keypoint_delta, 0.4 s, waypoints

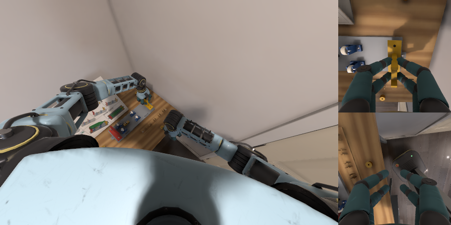R 16 672 191, -1 100 1, 68 1 -74, 22, tips 19 -19 131, 19 19 131, -19 19 131, -19 -19 131. L -174 711 452, 1 100 1, 66 -1 75, 6, tips 18 11 131, 19 -12 130, -19 -12 130, -19 10 130. Base. Camera 803, 0 90 45, 100 0 0

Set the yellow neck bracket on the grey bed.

R500500500i500500500m500500500r500500500 L499509500497500496506500506t500491496i500517492m500518491r500482491
